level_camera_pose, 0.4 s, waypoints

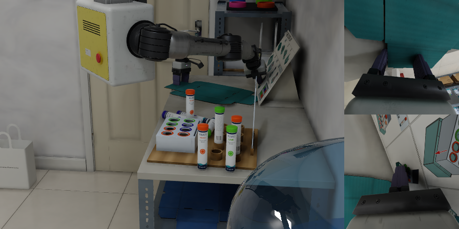R 412 611 2191, 38 82 43, 92 -27 -29, 0. L 40 651 2306, -6 99 -9, -57 -11 -82, 62. Base. Camera 1528, 0 34 94, 100 0 0
R603653798538582543592473471000 L510663827494599491443489418062 B500500500

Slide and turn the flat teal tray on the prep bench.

R606654796540581542591471471003 L508664823492599489445487418060
